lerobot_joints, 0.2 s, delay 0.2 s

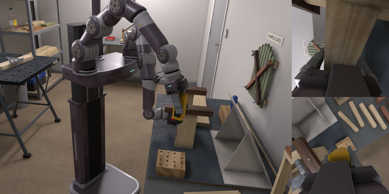R joints 0 39 1 91 6 26 -11, 603 -178 1138, 39 5 -92, 11 -99 0, 46. L joints -35 65 64 38 65 -85 -102, 532 102 956, 87 49 0, 0 1 -100, 93. Torso joints 853. Base. Camera 983 -997 1572, -51 76 -41, 81 58 6
{"right_j1.pos": -0.2, "right_j2.pos": 38.7, "right_j3.pos": 1.4, "right_j4.pos": 91.5, "right_j5.pos": 5.8, "right_j6.pos": 25.5, "right_j7.pos": -10.9, "right_grip.pos": 49, "left_j1.pos": -35.4, "left_j2.pos": 65.4, "left_j3.pos": 64.3, "left_j4.pos": 37.7, "left_j5.pos": 65.3, "left_j6.pos": -84.8, "left_j7.pos": -101.9, "left_grip.pos": 99, "t1.pos": 852.6, "forward.pos": 0.0, "left.pos": 0.0, "turn_left.pos": 0.0}

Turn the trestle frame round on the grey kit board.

{"right_j1.pos": -0.2, "right_j2.pos": 38.8, "right_j3.pos": 1.3, "right_j4.pos": 91.3, "right_j5.pos": 5.8, "right_j6.pos": 25.7, "right_j7.pos": -10.9, "right_grip.pos": 39, "left_j1.pos": -35.5, "left_j2.pos": 66.0, "left_j3.pos": 63.8, "left_j4.pos": 37.3, "left_j5.pos": 65.4, "left_j6.pos": -84.8, "left_j7.pos": -102.2, "left_grip.pos": 68, "t1.pos": 852.6, "forward.pos": 0.0, "left.pos": 0.0, "turn_left.pos": 0.0}
